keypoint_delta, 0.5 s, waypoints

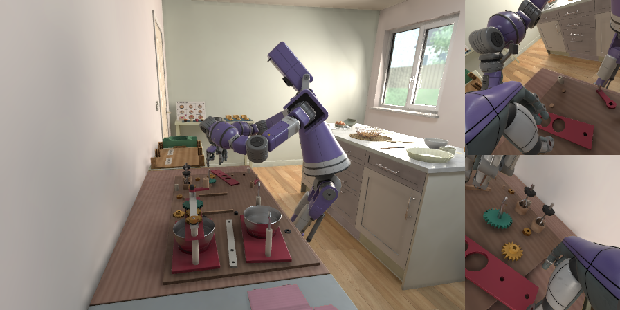R -112 477 1476, 0 100 -1, -85 0 -52, 44, tips 15 6 124, 15 87 126, 6 44 75, -10 40 66. L -52 398 1299, 11 99 -11, -27 -8 -96, 28, tips 15 -26 124, 24 -69 125, 6 -69 125, -10 -40 66. Base. Camera 542, 0 28 96, 100 0 0

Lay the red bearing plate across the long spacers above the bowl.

R500500500496501497504501502t500500500i500500500m500500499r500500499 L522501550450506532505499507t500500500i500499500m500500500r500500500 B500500500
